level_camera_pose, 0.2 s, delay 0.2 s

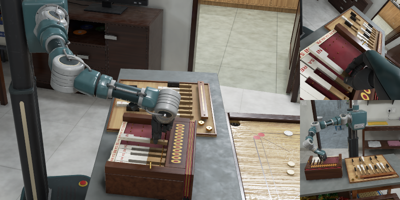R 40 821 1198, -8 100 -2, 1 3 100, 7, tips 15 38 126, 21 61 126, 3 59 125, -10 41 66, -21 39 60. Base. Camera 960, 1 49 87, 100 -2 0
R510705550492600498501503600007t500500500i500500500m500500500r500500500l500500500 B500500500

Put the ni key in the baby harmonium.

R510707550491600497500503600000t500518494i500493497m501492496l500501500
